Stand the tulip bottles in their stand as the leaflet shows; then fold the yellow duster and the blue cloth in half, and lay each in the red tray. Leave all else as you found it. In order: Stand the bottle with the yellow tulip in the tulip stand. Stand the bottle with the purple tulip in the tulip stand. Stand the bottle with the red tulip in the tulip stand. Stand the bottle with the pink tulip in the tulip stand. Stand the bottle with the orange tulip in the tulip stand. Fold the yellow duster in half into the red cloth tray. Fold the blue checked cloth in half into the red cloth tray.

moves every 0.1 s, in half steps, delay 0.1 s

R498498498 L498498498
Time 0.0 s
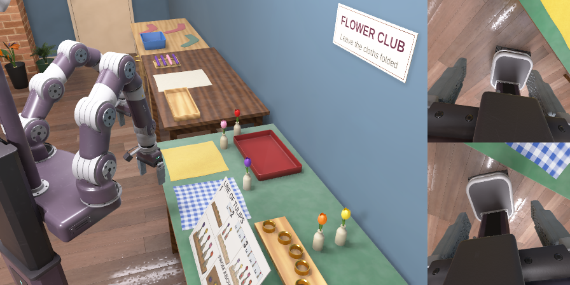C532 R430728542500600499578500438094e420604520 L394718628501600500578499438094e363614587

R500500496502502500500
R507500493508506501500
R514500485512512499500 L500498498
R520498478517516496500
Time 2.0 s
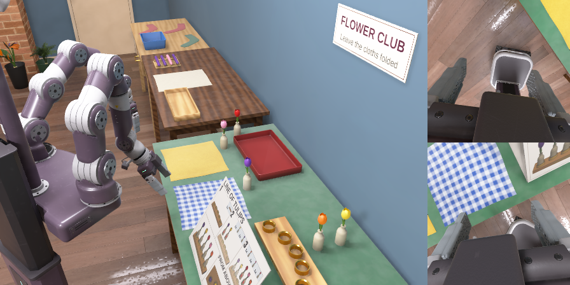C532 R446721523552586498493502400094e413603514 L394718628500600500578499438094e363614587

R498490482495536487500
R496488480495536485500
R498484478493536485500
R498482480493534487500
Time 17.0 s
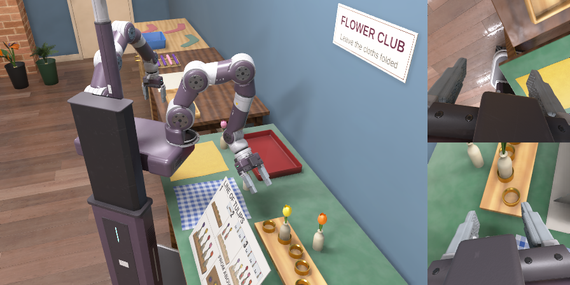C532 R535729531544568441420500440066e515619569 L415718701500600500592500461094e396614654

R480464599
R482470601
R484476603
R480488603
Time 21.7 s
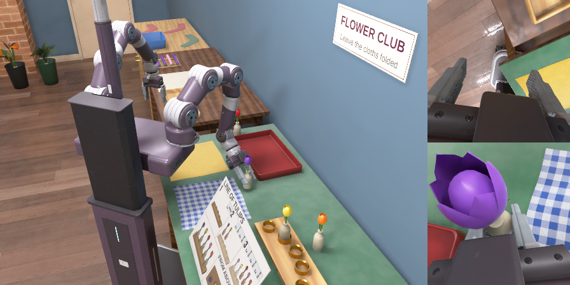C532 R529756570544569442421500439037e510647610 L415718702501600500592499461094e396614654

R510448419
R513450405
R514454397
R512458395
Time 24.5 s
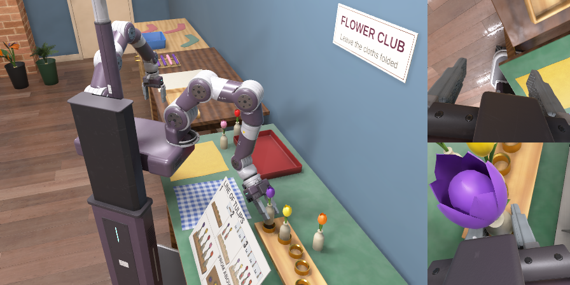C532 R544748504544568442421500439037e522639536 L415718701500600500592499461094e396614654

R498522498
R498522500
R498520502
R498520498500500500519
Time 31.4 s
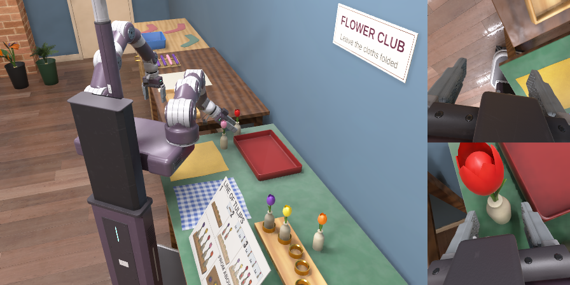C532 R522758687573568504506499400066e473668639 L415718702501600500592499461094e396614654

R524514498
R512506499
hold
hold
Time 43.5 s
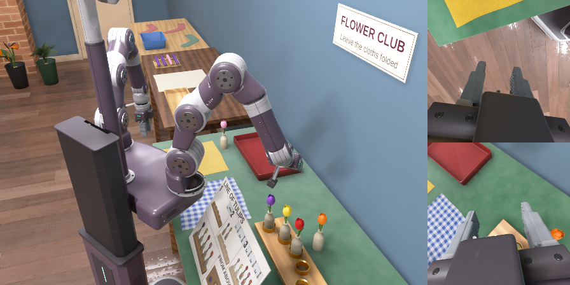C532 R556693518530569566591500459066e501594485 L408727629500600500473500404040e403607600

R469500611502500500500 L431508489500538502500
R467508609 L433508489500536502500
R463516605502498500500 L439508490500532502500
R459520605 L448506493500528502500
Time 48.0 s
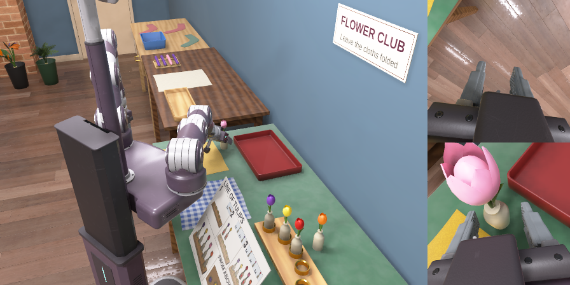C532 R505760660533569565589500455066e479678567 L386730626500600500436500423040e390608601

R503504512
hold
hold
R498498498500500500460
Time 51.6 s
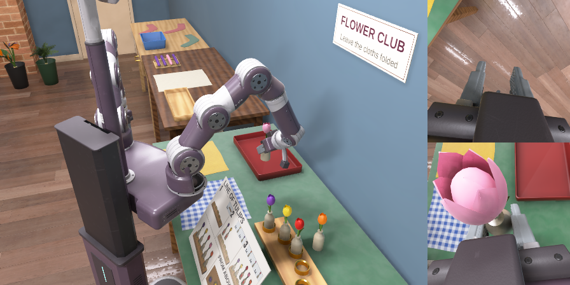C532 R541705553467568565589500546037e523608504 L387730626500600500436500423040e390608601

R508492485
R503494494500498500500
hold
hold
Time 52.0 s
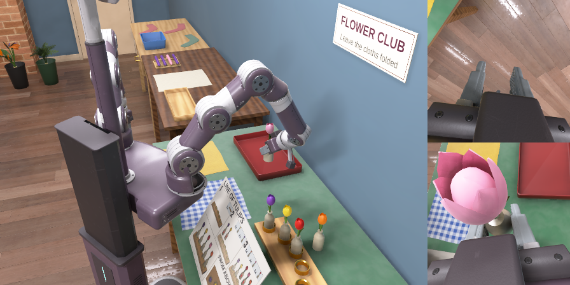C532 R542704551464568564587500549037e523609503 L387730626500600500436500423040e390608601

hold
hold
hold
R498498500
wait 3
B499497498
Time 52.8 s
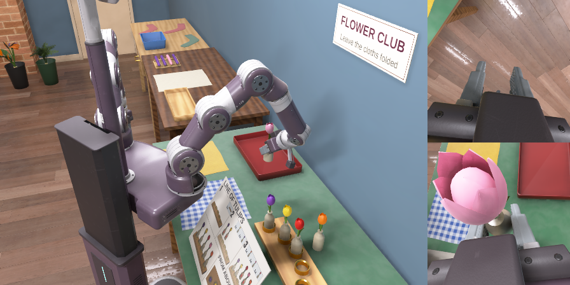C532 R542704552464568564587500548037e523609503 L387730626500600500436500423040e390608601

B494489492
B488478483
B482467474
B477457467
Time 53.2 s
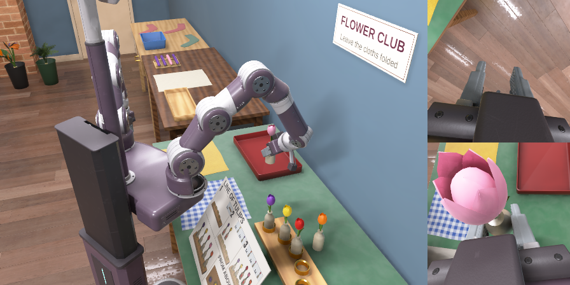C532 R545704542467569565589500545037e526609489 L393731622501600499434500425040e398608593

B473450461
B471446458
B469445457
B470446458
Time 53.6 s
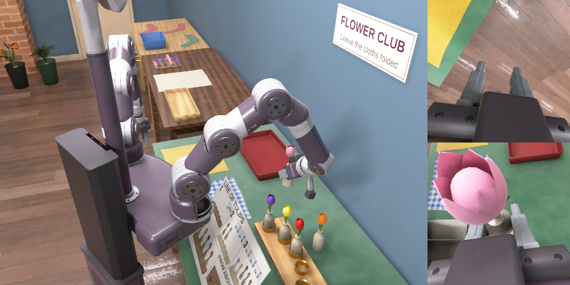C532 R557704503475568569594500535037e532608453 L415730600500600500425500434040e417608572

B473450460
B476457465
B481465472
B487475481
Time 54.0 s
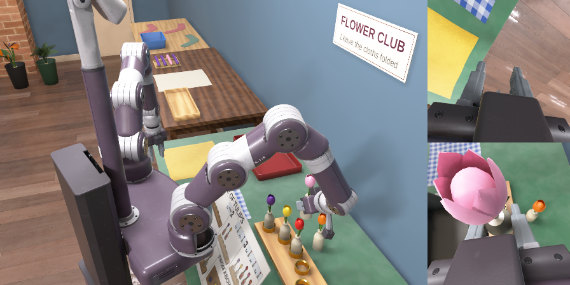C532 R564704465482568571597500524037e533609421 L433730578500600500418500442040e431608552

R495498508 B493487490
L497504506500500500500
hold
L500500504
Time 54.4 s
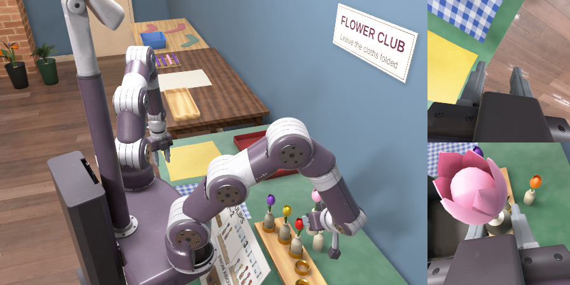C532 R564704457484568571598500521037e532609416 L437730573500600500417500445040e433608548

hold
hold
hold
hold
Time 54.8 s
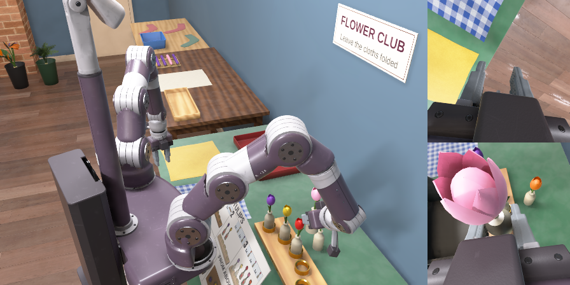C532 R564704457484568571598500521037e532609416 L437730573500600500417500445040e433608548

hold
R498510498
R499526494
R499544490
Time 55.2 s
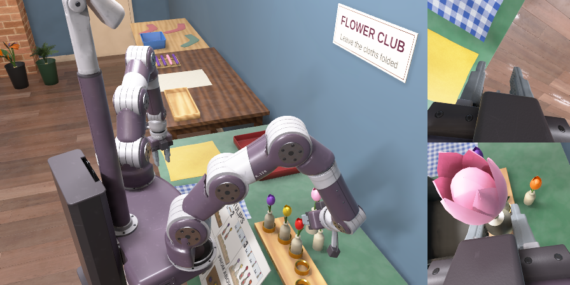C532 R564705457484568571598500521037e533609416 L437730573500600500417500445040e433608548

R501560488
R501576486
R499588488
R499592492
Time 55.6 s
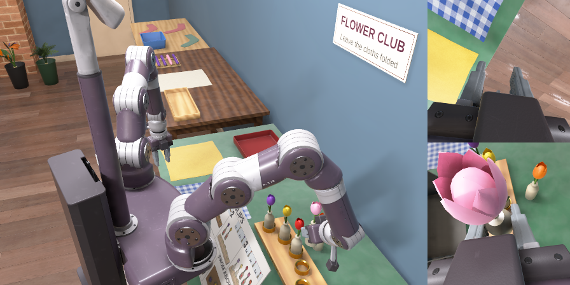C532 R564720455484568572598500522037e542622414 L437730573500600500417500445040e433608548

R500590496
R500580502
R497564506
R495544508
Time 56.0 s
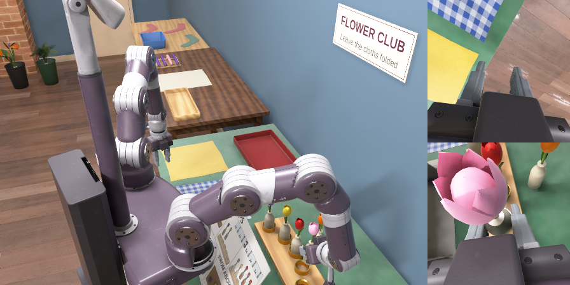C532 R564739455484568572598501522037e549636414 L437730573500600500417500445040e433608548

R495528508
R495512506
R498502502
hold
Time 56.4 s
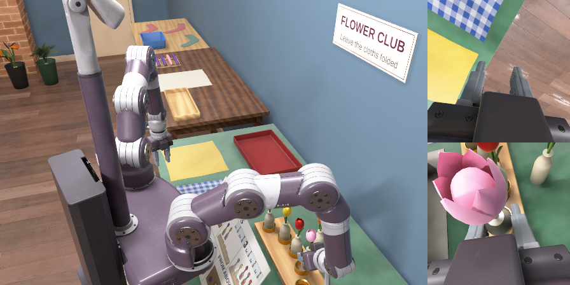C532 R564745456484568571598500521037e551639415 L437730573500600500417500445040e433608548

hold
R495502508
R490506517
R490508523
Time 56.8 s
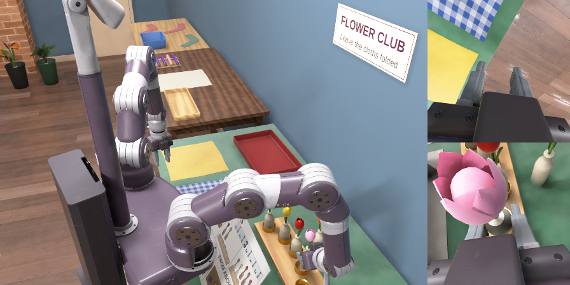C532 R563746458484568571598500521037e551640416 L437730573500600500417500445040e433608548

R490512521
R493516513
R496520504
R498522498
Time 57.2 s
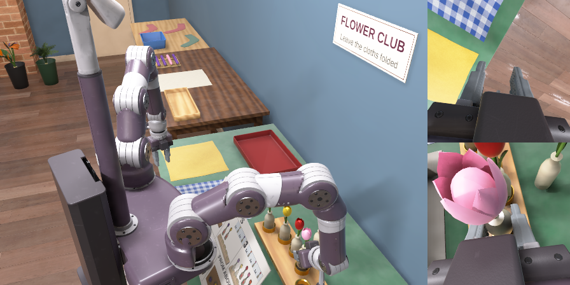C532 R562749462484568571598500521037e552643419 L437730573500600500417500445040e433608548

R498522498
R498520498
R498518500500500500519
R498510500
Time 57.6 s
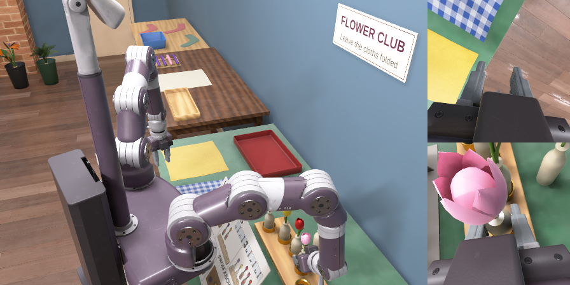C532 R562754461484568571598500521037e553648419 L437730573500600500417500445040e433608548

R500502498
hold
hold
R498498500
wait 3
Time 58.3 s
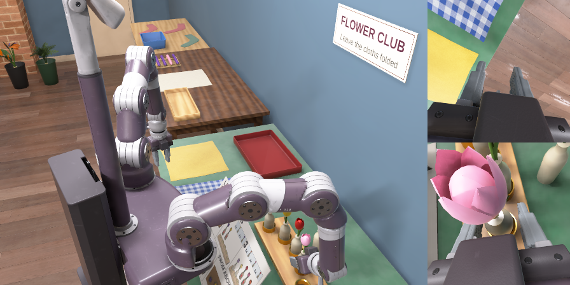C532 R562755462484568571598500521056e553648419 L437730573500600500417500445040e433608548

R501490486
R505480468
R509466449
R518456438
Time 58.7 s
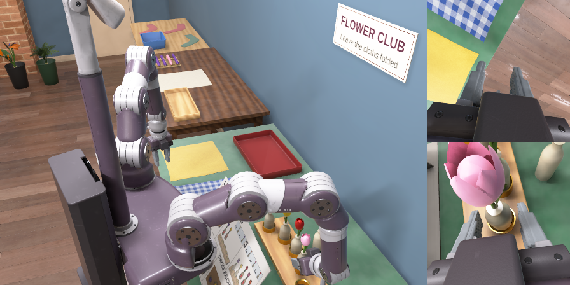C532 R563751455484568571598500521056e552645414 L437730573500600500417500445040e433608548

R546460444500500500500
R574468465
R586486509
R582504548500500500510
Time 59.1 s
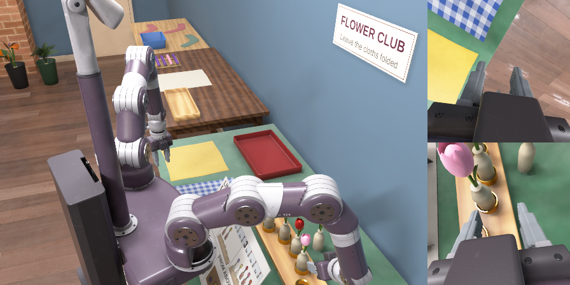C532 R577745449484568571598500521056e553645410 L437730573500600500417500445040e433608548

R562514583
R538518598
R517518594
R502518583
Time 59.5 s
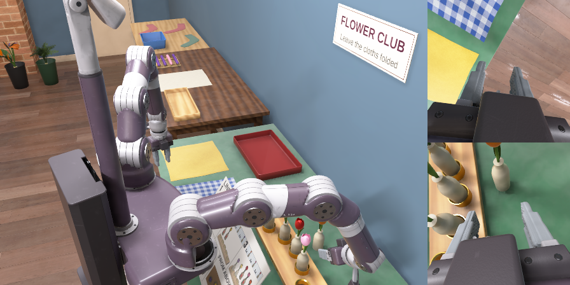C532 R587749468484568571598501522066e555653423 L437730573500600500417500445040e433608548

R496516560
R494512540
R496508520
hold
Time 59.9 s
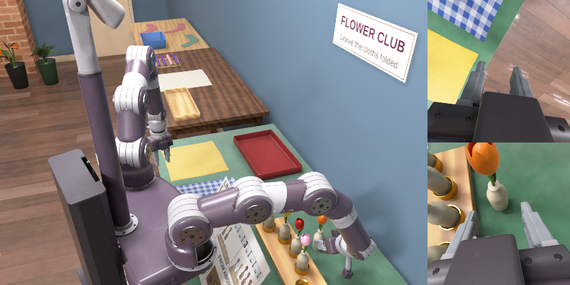C532 R586752477484568571598500521066e555656429 L437730573500600500417500445040e433608548

hold
hold
R497504510
R494512521
R491518531
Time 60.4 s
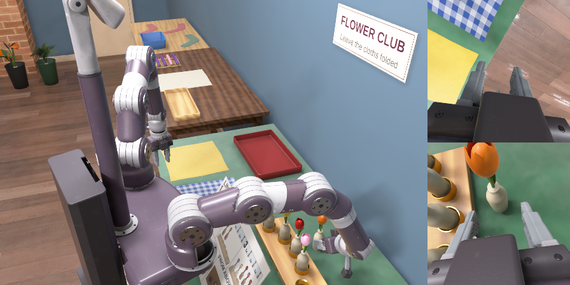C532 R586752478485568571598500521066e555657430 L437730573500600500417500445040e433608548

R488524537
R488526541
R488524539
R491518533
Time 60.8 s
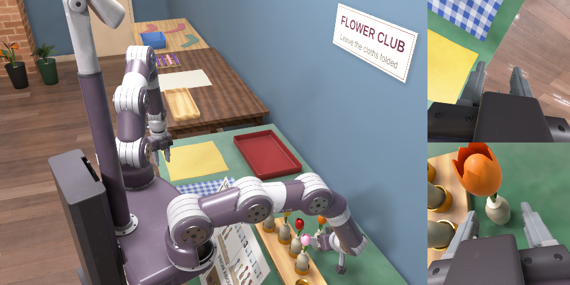C532 R584758487484568571598500521066e554663436 L437730573500600500417500445040e433608548

R494512521
R497506510
R498500502
hold
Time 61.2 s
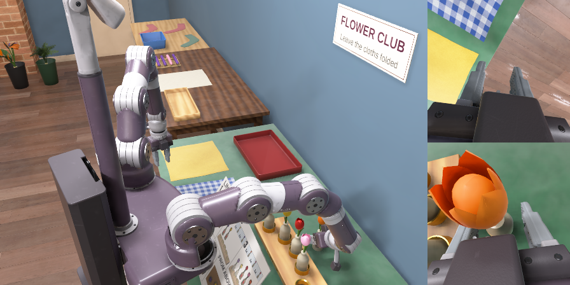C532 R583761491484568571598500521066e553665438 L437730573500600500417500445040e433608548

R498498498500500500460
R498498498500500500460
R500498498500500500478
hold
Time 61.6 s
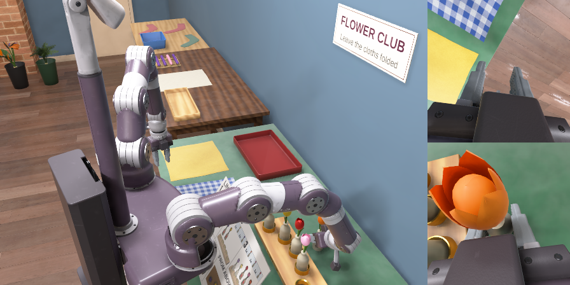C532 R583761491484568571598500521037e553665438 L437730573500600500417500445040e433608548

R498496498
R498482498
R500466496
R506450479
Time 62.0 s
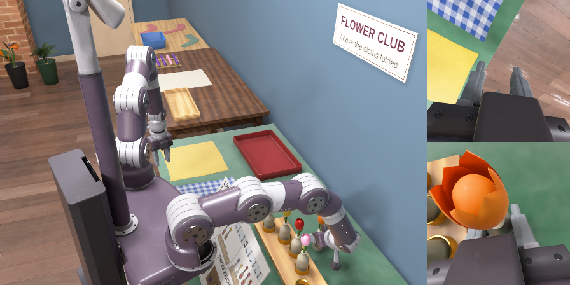C532 R583759491485568571598500521037e553661438 L437730573500600500417500445040e433608548

R513440455
R515438431
R512440415500502500500
R503446406500504500500
